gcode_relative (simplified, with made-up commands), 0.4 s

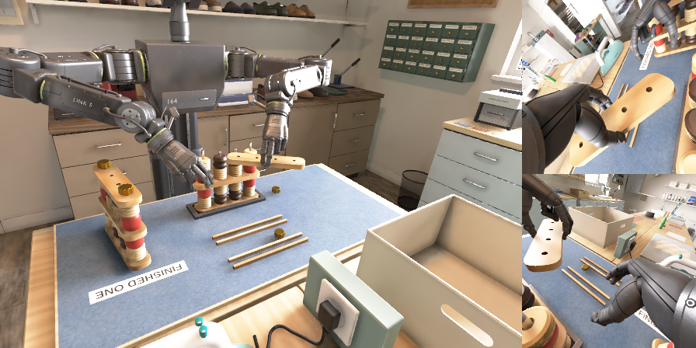R 517 -117 172, -13 46 -88, 96 27 0, 57, tips 13 4 105, 20 75 106, 6 74 106, -8 34 55, -18 33 50. L 536 67 199, -3 -3 -100, -81 59 1, 44, tips 14 -11 105, 20 -67 105, 6 -67 105, -9 -36 47, -18 -35 42. Base. Camera 1161 -347 526, -75 48 -45, 51 86 5

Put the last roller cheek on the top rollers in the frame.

T1 G91 G1 X6.6 Y-6.8 Z-12.4 A0.1 B0.2 C-1.2 S57.7
T2 G91 G1 X-39.3 Y-38.2 Z18.0 A0.1 B-0.1 C21.2 S29.5
